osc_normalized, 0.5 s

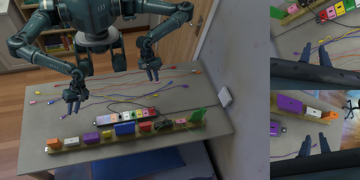R 585 -148 160, 41 -36 -83, 33 -79 51, 23. L 474 277 168, 38 21 -90, -48 -79 -39, 23. Base. Camera 1072 66 1052, -52 10 -85, 18 98 0

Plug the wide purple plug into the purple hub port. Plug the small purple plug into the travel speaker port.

[-0.131, -0.185, -0.124, -0.292, 0.304, 0.409, 0.58, -0.042, 0.382, -0.109, 0.284, 0.269, -0.337, 0.58, 0.000, 0.000, 0.000]
